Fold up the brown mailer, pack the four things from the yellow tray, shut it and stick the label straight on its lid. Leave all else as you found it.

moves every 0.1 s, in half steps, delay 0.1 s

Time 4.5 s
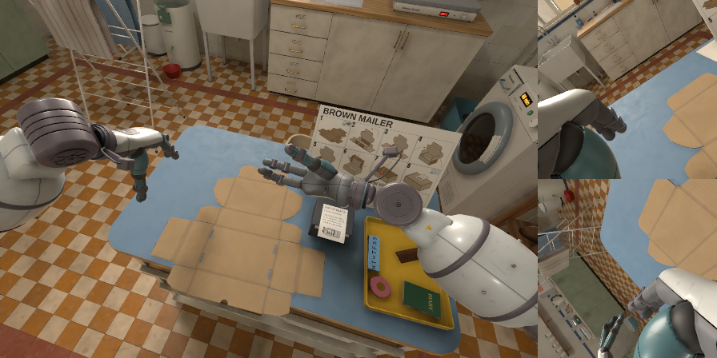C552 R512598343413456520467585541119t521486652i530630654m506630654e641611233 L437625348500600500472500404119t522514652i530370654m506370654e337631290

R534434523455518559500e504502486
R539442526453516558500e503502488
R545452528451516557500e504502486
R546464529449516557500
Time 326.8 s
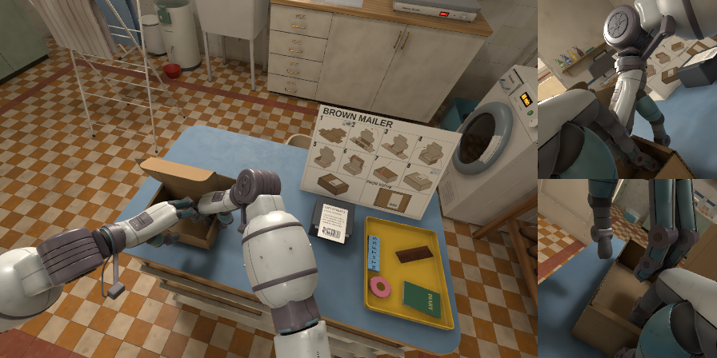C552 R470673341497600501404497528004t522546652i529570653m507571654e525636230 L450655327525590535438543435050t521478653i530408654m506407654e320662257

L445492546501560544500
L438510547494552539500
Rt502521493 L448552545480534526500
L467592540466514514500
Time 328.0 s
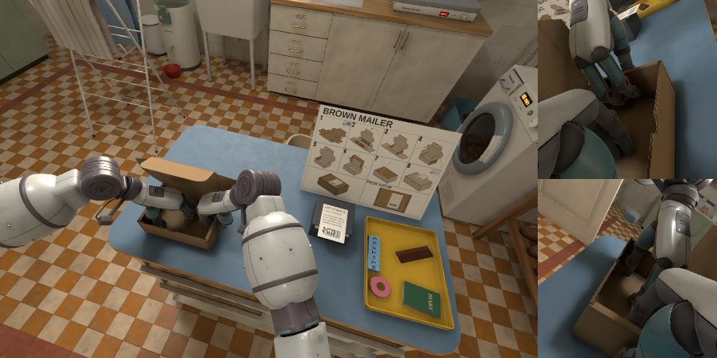C552 R470673341497600501404497528004t522547652i530570653m506571654e525636230 L436677344501600499404500472052t522480653i530408654m506407654e312634284

Rt501515495i499491497m500493497 Lt500491500i500504500m500502500
Rt500505499i500497499m500497499
R501500503t500499500i500501500m500501500 L496526500502500501500
R501500503 Lt500492499i500503500
R501500503 Lt500494499i500502500m500499500
Rt500499500i500501500m500501500 Lt500495500i500501500
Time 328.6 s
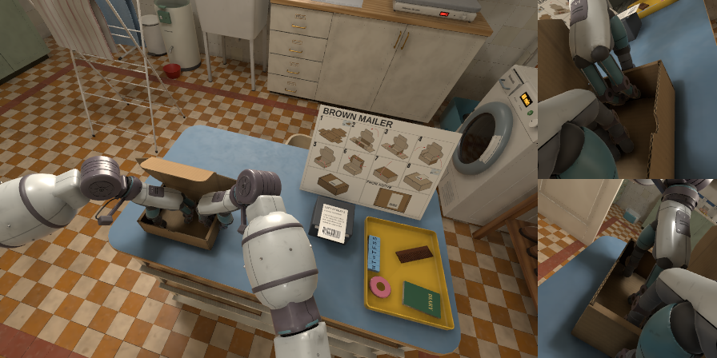C552 R470672340497600501404497528008t521544653i531572654m506573654e525636230 L436677344500600499404500472050t522479653i530408654m506409654e312634284

Rt500497500i500503500m500503500 Lt500496500
Rt500492500i500508500m500507500 Lm500499500
R501498503499500502500t500489500i500512500m500510500 Lt500497500i500501500
R500478496500498504500t500489500i499511500m500510500
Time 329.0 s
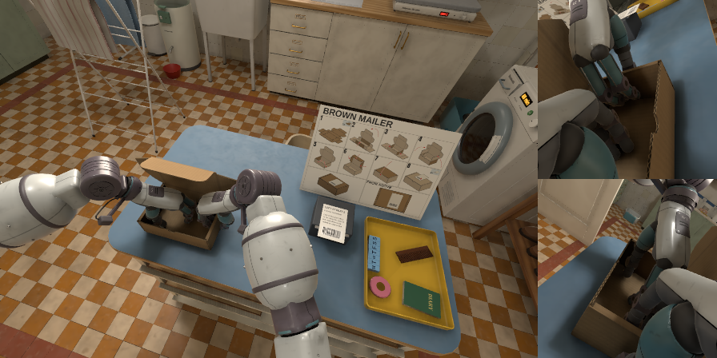C552 R470672340497600501404497528019t521539653i531578654m506578654e526636230 L436677344500600499404500472051t522479653i530408654m506408654e312634284

R499456487504498506500i499506500
R499434478512498507500 Lt499496500
R497426472518500508500i500500501
R497432472519500506500t500499501
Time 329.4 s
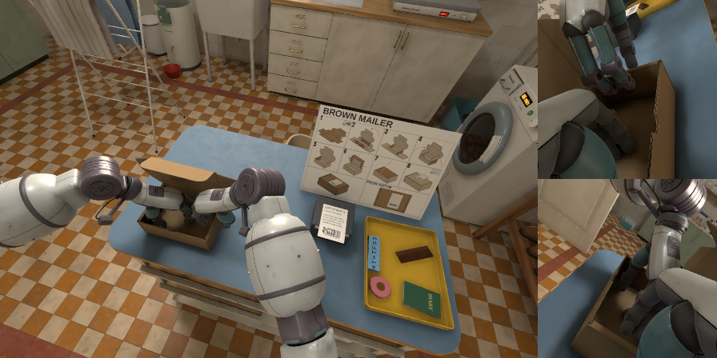C552 R469661337493599507404491526036t521531653i530586654m506586654e529635227 L436677344500600499404500472051t522479653i530408654m506408654e312634284

R499450478515502505500
R516472489503518508500
R535488500491538516500
R556498502484554521500
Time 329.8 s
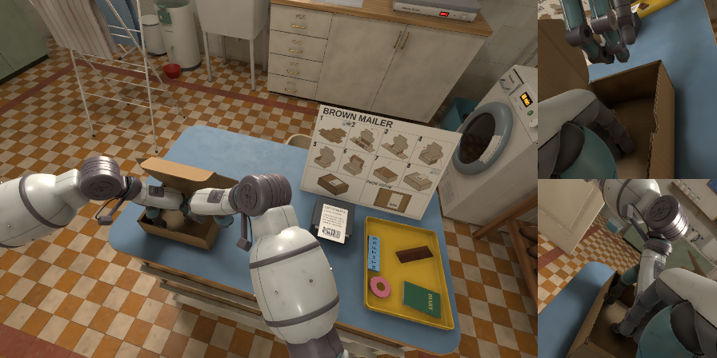C552 R469652333490598516406486530036t521530654i530586655m506586654e534636219 L436677344500600499404500472051t522479653i530407654m506408654e312634284

R565496502482564523500
R569496502479570524500
R569494502479570524500
R569496502481570524500
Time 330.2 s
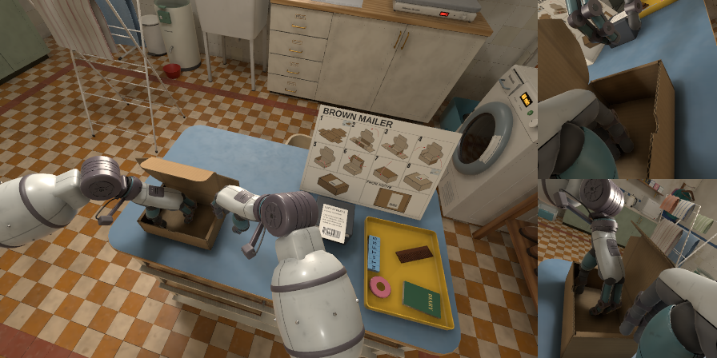C552 R481650332480598510430479569036t521530654i530586655m506586654e539638208 L436677344500600499404500472051t522479653i530408654m506408654e312634284

R567496507481568524500
R555498544484558521500
R538498584488544519500
R513500606494528515500
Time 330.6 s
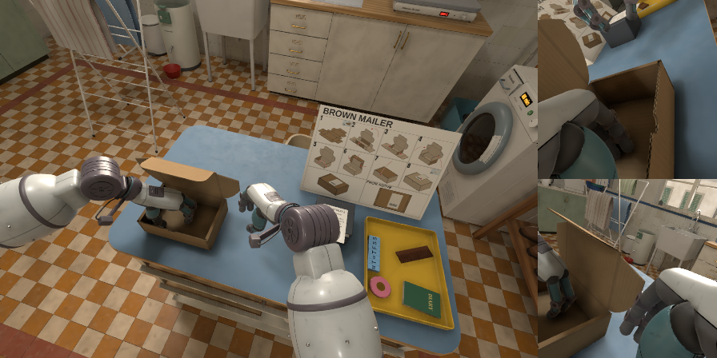C552 R495648336466594509477482596036t521530654i530586655m506586654e541640201 L436677344500600500404500472051t521479653i530407654m506408654e312634284

R489502600496518509500
R463502569e468498558
R450502535
R459506500
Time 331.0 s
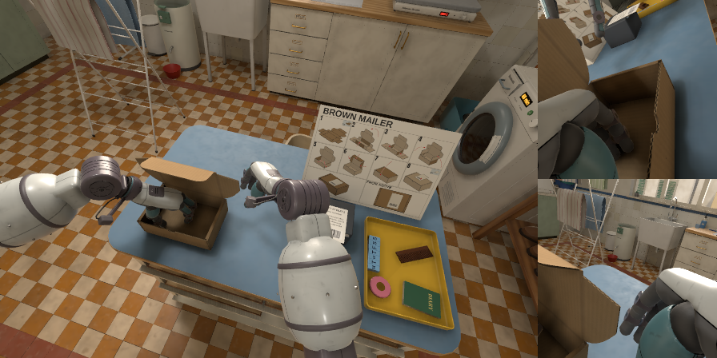C552 R491648353461591510488484598036t521530654i530586655m506587654e534639215 L436677344500600499404500472051t522479653i530408654m506408654e312634284

R479506473
R489506460
R486506457
R475508461499500502500
